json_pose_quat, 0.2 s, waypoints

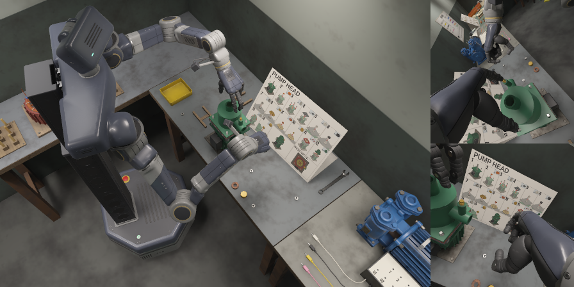R 513 -244 238, -8 25 -97, 96 29 0, 23, tips 16 21 107, 17 73 108, 6 44 74, -10 40 66, -22 39 60. L 486 -56 313, 1 0 -100, -29 96 0, 96, tips 15 8 124, 24 -102 126, 7 -103 125, -10 -40 66, -21 -39 59. Base. Camera 186 -902 1466, 14 50 -86, 95 -31 -3
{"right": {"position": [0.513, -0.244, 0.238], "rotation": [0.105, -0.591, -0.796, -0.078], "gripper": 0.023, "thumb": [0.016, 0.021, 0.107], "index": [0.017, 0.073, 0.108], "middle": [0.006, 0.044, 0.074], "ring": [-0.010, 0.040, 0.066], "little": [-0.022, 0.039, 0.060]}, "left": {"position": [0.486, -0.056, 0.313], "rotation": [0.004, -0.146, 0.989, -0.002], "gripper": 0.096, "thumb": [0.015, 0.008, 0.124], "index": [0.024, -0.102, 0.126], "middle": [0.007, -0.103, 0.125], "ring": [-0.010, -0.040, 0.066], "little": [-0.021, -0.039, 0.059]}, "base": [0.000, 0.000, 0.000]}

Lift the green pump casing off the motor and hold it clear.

{"right": {"position": [0.512, -0.243, 0.238], "thumb": [0.017, 0.020, 0.107], "little": [-0.021, 0.039, 0.060]}, "left": {"position": [0.486, -0.056, 0.305], "gripper": 0.052, "thumb": [0.015, -0.016, 0.124], "index": [0.024, -0.079, 0.125], "middle": [0.007, -0.082, 0.125], "ring": [-0.010, -0.040, 0.065]}, "base": [0.000, 0.000, 0.001]}
